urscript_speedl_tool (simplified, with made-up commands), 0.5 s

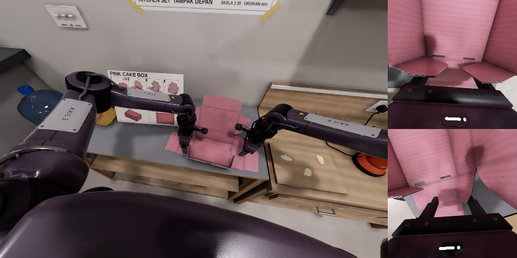R 257 617 318, -10 99 11, 39 -6 92, 70. L -36 641 359, -1 100 0, -26 0 -96, 99. Base. Head 13 54. Camera 655, 0 81 58, 100 0 0

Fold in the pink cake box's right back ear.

right: speedl(in_tool([0.074, -0.075, -0.026, 0.09, -0.25, -0.23]), a=5)
right: rq_move(76)
left: speedl(in_tool([-0.001, 0.000, 0.000, 0.00, 0.00, 0.00]), a=5)
left: rq_move(24)
set_base([0.000, 0.000, 0.000])
set_head([0.00, 0.00])
